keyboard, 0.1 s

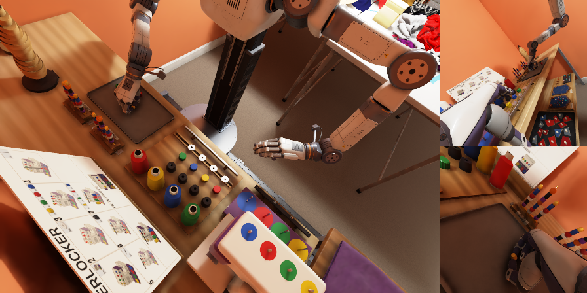R -193 790 597, 0 100 0, -40 0 -92, 2, tips 18 34 106, 18 57 107, 7 44 68, -10 41 61, -22 41 56. L 339 701 408, -54 84 3, 84 54 -6, 96, tips 15 12 123, 21 -106 124, 4 -106 125, -13 -107 122, -28 -104 102. Base. Camera 1550, 19 85 50, 98 -22 0

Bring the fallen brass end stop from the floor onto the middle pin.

R> a1 x2
